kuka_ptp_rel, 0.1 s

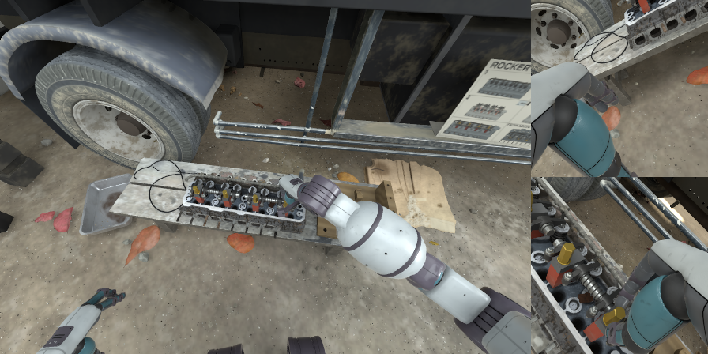R joints 46 37 -38 123 13 -74 39, 602 -123 519, -1 0 -100, 98 19 -1, 10, tips 21 37 153, 23 80 155, 9 54 93. L joints -28 31 25 135 30 -37 10, 282 423 493, 0 0 -100, -100 0 0, 119, tips 21 13 152, 30 -130 154, 6 -130 154. Torso joints 252. Base. Head -6 55. Camera 258 -7 1188, 57 -6 -82, -10 -100 0

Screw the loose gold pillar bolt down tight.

R: GRIP(10.2)
